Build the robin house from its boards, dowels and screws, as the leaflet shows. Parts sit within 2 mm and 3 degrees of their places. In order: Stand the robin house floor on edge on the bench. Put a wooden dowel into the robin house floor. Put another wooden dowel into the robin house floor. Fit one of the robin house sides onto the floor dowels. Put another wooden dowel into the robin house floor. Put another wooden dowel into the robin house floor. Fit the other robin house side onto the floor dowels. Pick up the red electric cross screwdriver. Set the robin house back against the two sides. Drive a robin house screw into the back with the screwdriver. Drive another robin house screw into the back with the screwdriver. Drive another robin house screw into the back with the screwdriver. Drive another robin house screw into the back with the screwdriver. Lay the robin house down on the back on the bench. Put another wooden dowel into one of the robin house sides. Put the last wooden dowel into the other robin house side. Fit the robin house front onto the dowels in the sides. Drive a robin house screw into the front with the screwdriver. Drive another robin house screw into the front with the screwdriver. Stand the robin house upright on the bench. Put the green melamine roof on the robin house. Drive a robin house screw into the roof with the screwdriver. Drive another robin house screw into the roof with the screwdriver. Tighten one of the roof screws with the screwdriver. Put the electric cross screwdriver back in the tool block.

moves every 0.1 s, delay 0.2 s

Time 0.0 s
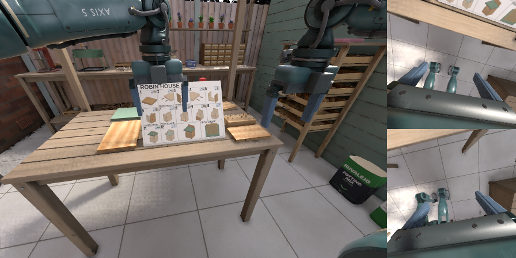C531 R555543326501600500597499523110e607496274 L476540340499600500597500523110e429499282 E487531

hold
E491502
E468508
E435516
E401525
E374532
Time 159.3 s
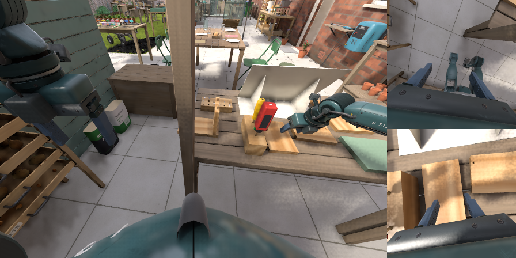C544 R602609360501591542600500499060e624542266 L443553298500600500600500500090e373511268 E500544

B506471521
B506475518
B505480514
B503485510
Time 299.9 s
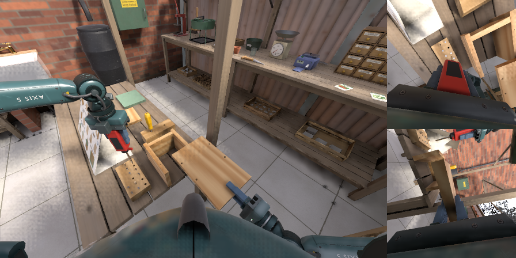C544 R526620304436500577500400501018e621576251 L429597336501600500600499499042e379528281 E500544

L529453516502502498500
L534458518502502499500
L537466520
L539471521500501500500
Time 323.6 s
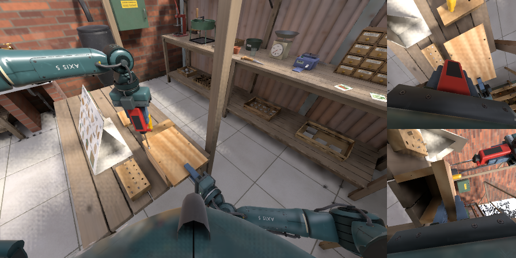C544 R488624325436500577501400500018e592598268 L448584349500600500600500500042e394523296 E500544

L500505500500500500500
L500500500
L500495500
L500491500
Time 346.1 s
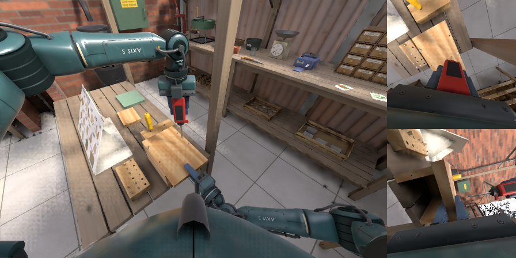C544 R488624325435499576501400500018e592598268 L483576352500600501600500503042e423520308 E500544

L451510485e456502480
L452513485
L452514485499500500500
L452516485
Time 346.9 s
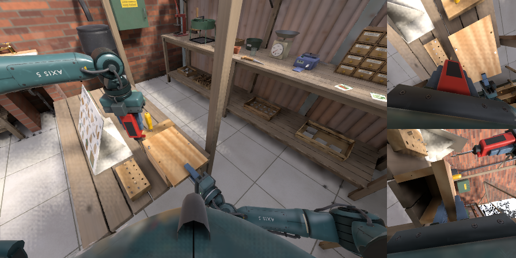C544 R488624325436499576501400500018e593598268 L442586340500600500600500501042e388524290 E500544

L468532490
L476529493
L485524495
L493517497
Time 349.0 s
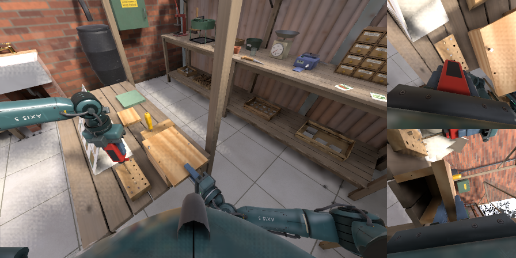C544 R488624325436499576501400500018e592598268 L424609331500600500600500500042e375534277 E500544

L500502500
L499504500
L499505500
L500506500
L500504500
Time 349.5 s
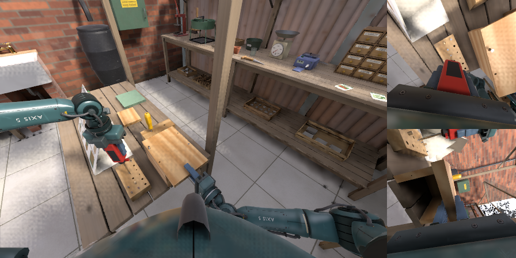C544 R488624325436499576501400500018e592598268 L424610332501600500600499500042e375535277 E500544

L500502499
L499501499
hold
L500501500
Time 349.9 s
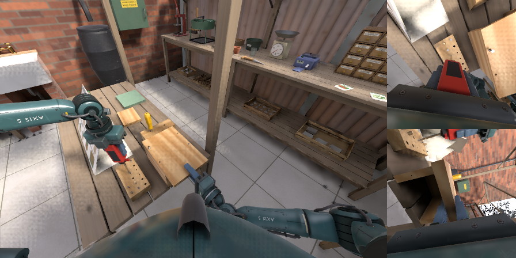C544 R488624325436499576501400500018e592598268 L424610332501600500600499500042e375535277 E500544

L501501500
hold
hold
hold
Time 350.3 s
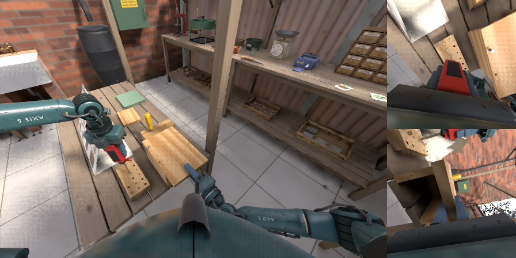C544 R488624325436499576501400500018e592598268 L424610332500600500600500500042e375535277 E500544

hold
hold
hold
hold
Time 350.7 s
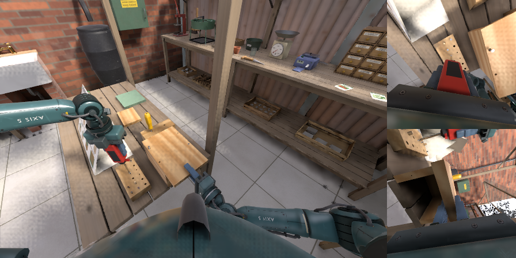C544 R488624325436499576501400500018e592598268 L424610332501600500600499500042e375535277 E500544

hold
hold
L500500500
L500498500
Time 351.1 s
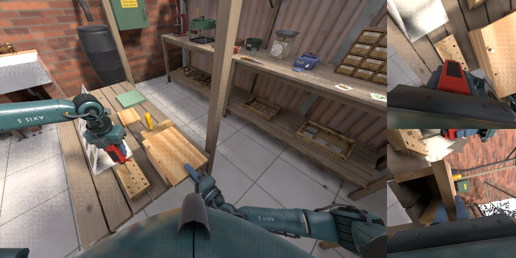C544 R488624325436499576501400500018e592598268 L424610332501600500600499500042e375535277 E500544

L500496500
L500494501
L500492501
L500491500
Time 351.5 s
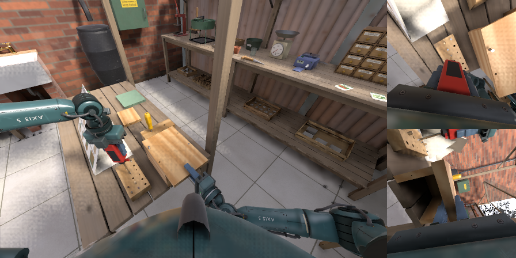C544 R488624325436499576501400500018e593598268 L424610332500600500600500500042e375535277 E500544

L500489500
L500487500
L500486500
L500486500
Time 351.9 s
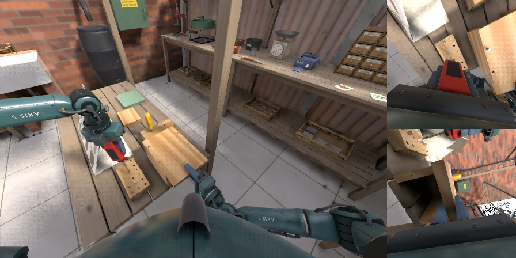C544 R488624325436499576501400500018e592598268 L424606332501600500600499500042e375534277 E500544

L500484501
L500483501
L500484500
L503482502500501501500
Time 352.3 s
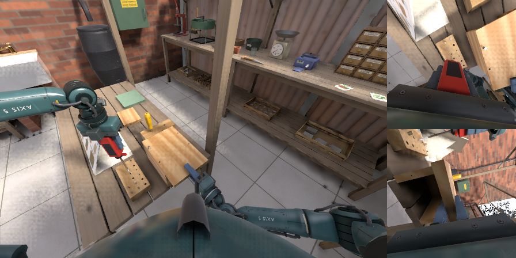C544 R488624325436499576501400500018e592598268 L424600332501600500600499500042e374532276 E500544

L514469512502504501500
L525456522504508501500e517480520
L532456528505509502500e524477526
L534464529504508503500e529480529
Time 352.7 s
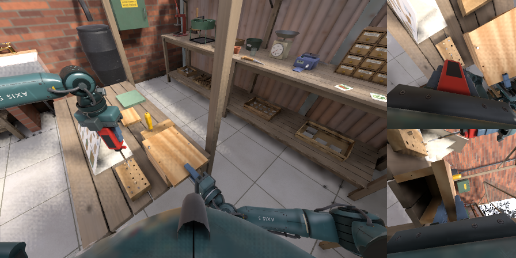C544 R488624325436499576501400500018e593598268 L428590335500600502600500496042e376530277 E500544

L537472531502506503500e535484532
L540476533501505502500e541485533
L541480533
L542481534501501501500
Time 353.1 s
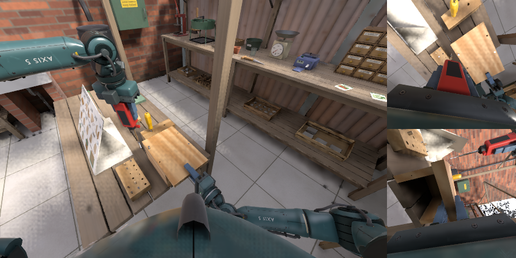C544 R488624325436499576501400500018e592598268 L443575347496600506599504486042e388521289 E500544

L542484534500498501500
L543487534499496500500
L541495532498494498500
L538503529498492497500
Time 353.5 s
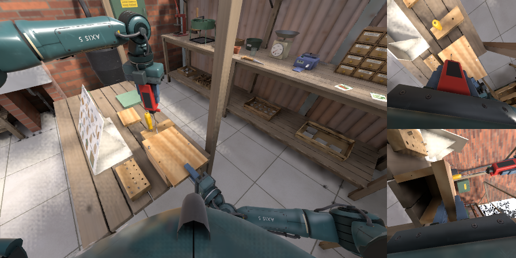C544 R488624325436499576501400500018e592598268 L461568361495600505599506486042e408517302 E500544

L531511524498491497500
L523515518498493498500
L512514511498495498500
L505509505
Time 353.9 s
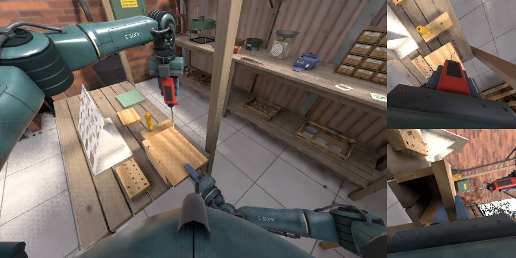C544 R488624325435499576501400500018e592598268 L476570372499600501600501496042e431520310 E500544

L500504502
hold
hold
hold
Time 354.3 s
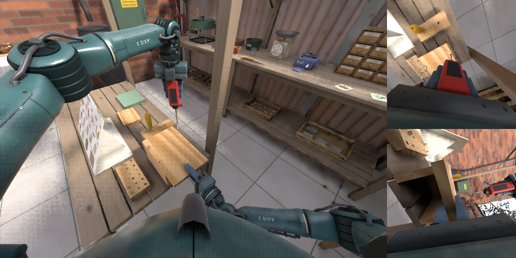C544 R488624325435499576501400500018e593598268 L478574374500600499600500499042e438524311 E500544

hold
L500500498
L499501496
L498502494
L498503493
L499503495
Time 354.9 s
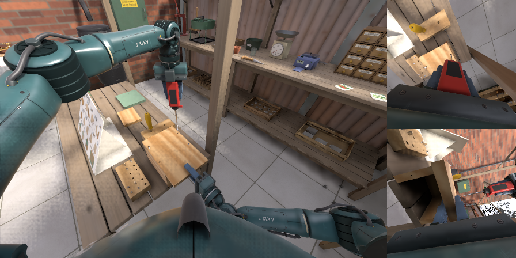C544 R488624325435499576501400500018e592598268 L478574373500600500600500499042e436524311 E500544

L500502497
hold
hold
hold
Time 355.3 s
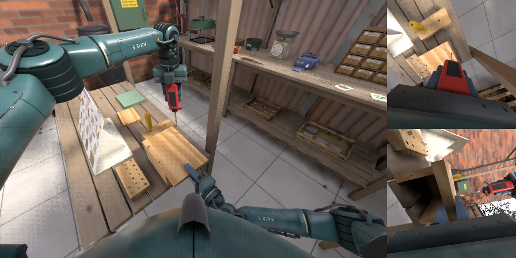C544 R488624325435499576501400500018e592598268 L478576372500600500600500499042e433524311 E500544

L500500500
L500503500
L500506500
L500507500
L500508500
L500509500
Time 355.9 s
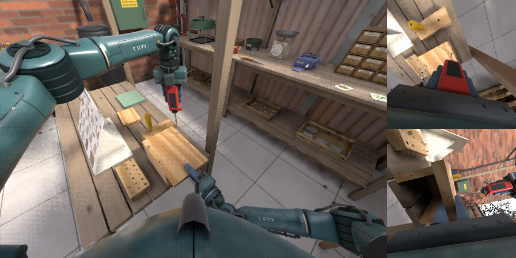C544 R488624325435499576501400500018e592598268 L478577372500600500600500499042e433525311 E500544

L499509500
L499508500
L500506500
L500505500
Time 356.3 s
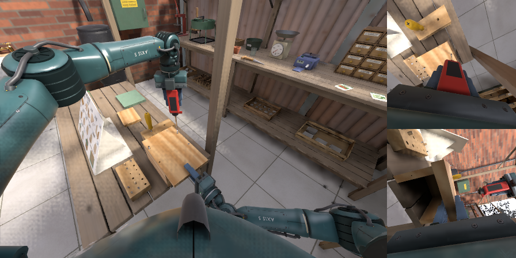C544 R488624325436499576501400500018e592598268 L477581372500600500600500499042e433527311 E500544

hold
L500505500
hold
hold
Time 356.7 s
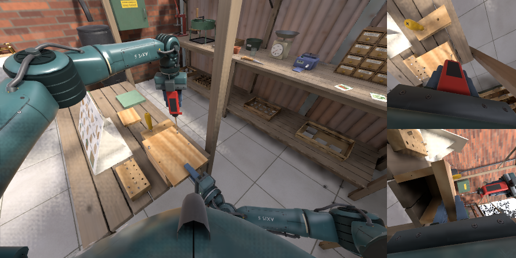C544 R488624325436499576501400500018e592598268 L477582372500600500600500499042e432528311 E500544

L500508499
L500513499
L499517499
L499518500
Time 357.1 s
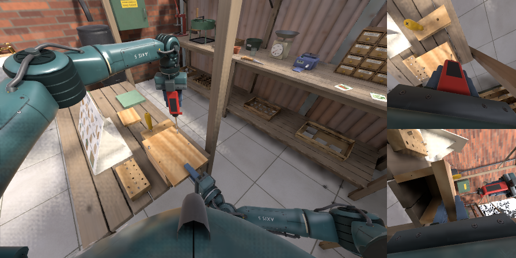C544 R488624325436499576501400500018e592598268 L478582372500600500600500500042e432528311 E500544

L499519500
hold
hold
hold
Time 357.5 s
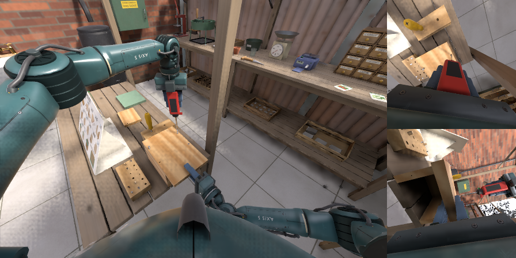C544 R488624325436499576501400500018e592598269 L477583373501600501600499500042e432528312 E500544

hold
hold
L500518500
hold
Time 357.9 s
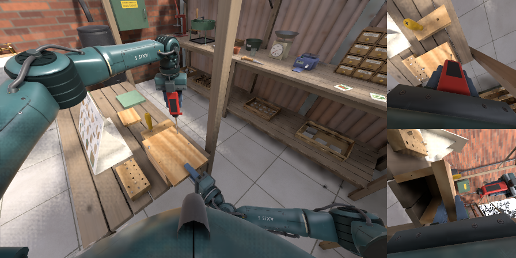C544 R488624325436499576501400500018e592598268 L477583372501600500600499500042e432528312 E500544

L499518500
hold
L499518500
hold
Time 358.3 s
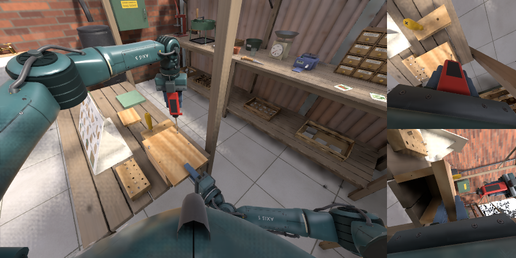C544 R488624325436499576501400500018e592598268 L478583373500600500600500500042e432528312 E500544

L500518499
L500518499
hold
L499518500
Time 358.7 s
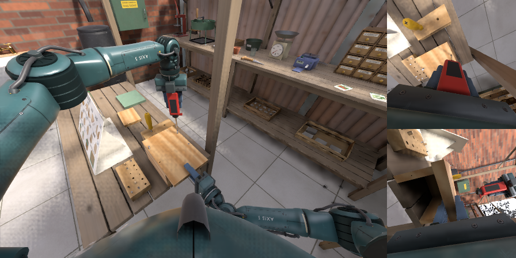C544 R488624325436499576501400500018e592598268 L477584372500600500600500500042e432528312 E500544

L499518500
hold
L500518500
L500519500
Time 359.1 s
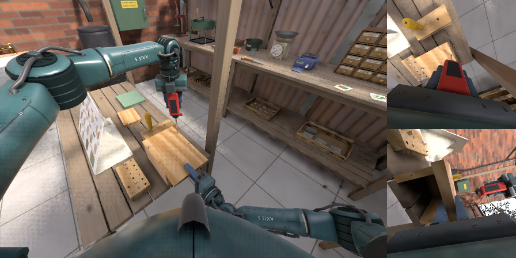C544 R488624325436499576501400500018e592598268 L477584372501600500600499500042e432529312 E500544

hold
hold
hold
L499518500
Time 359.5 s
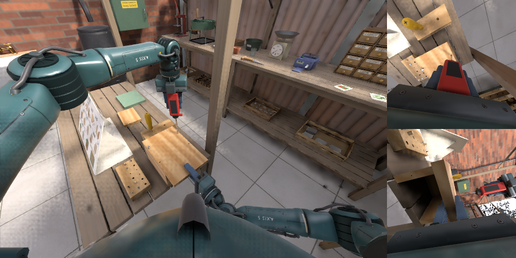C544 R488624325436499576501400500018e592598269 L478585373500600500600500501042e432529312 E500544

L499519499
hold
hold
L500518500
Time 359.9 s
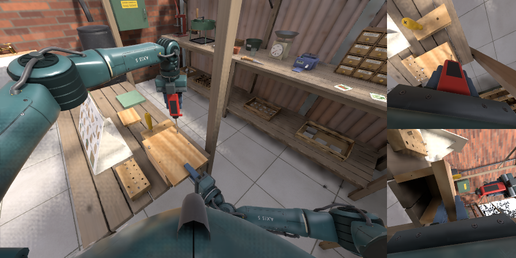C544 R488624325436499576501400500018e592598268 L477585372501600500600499501042e432529312 E500544

L500519500
hold
hold
hold
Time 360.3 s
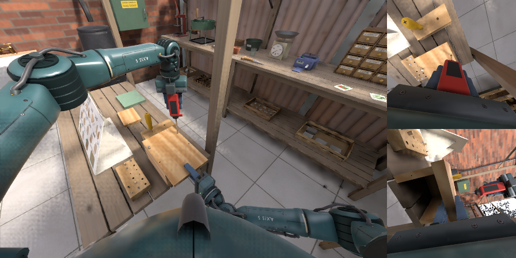C544 R488624325436499576501400500018e592598268 L477585373500600500600500501042e432529312 E500544

L499519500
hold
hold
L500519499
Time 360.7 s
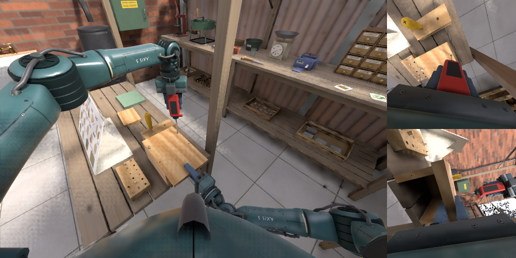C544 R488624325436499577501400500018e592598268 L477586373500600500600500501042e432529312 E500544

hold
hold
L499519500
hold
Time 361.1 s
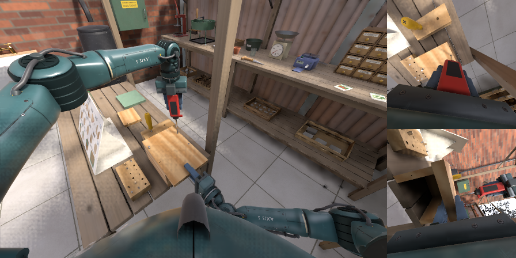C544 R488624325436499577501400500018e592598268 L478586372500600501600500501042e432530312 E500544

hold
L500519500
hold
hold
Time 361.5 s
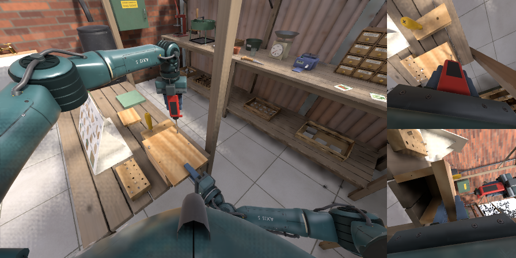C544 R488624325436499577501400500018e592598268 L477586373501600500600499501042e432530312 E500544

L500519499
hold
hold
L499519500
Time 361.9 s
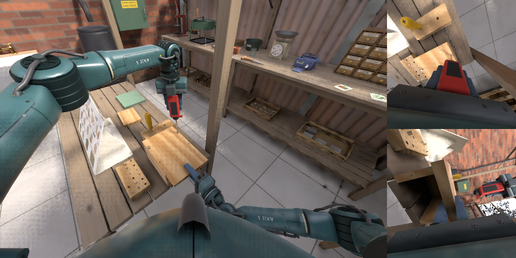C544 R488624325436499577501400500018e592598268 L478587373500600500600500501042e432530312 E500544

hold
hold
hold
L500519499
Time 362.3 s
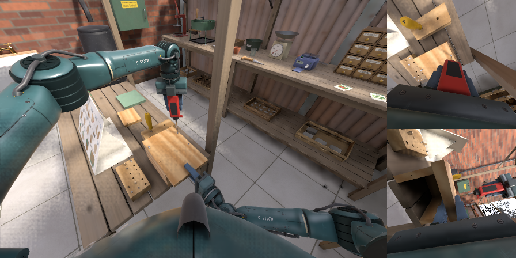C544 R488624325436499577501400500018e592598268 L477587373501600500600499501042e432530312 E500544

hold
hold
hold
L499519500
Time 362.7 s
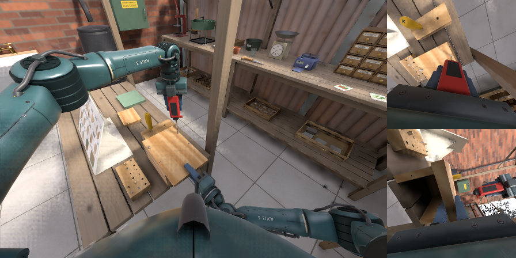C544 R488624325436499577501400500018e592598269 L478587373500600501600500501042e432530312 E500544

hold
hold
hold
hold
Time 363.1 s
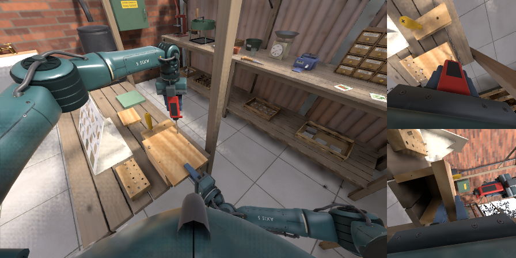C544 R488624325436499577501400500018e592598269 L477587373501600500600499501042e432530312 E500544

L500519499
hold
hold
L500519500
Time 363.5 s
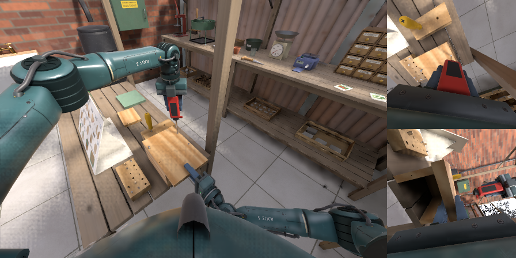C544 R488624325436499577501400500018e592598268 L477588373501600500600499502042e432530312 E500544

hold
hold
L500511500500501500500
L500504500500500500500
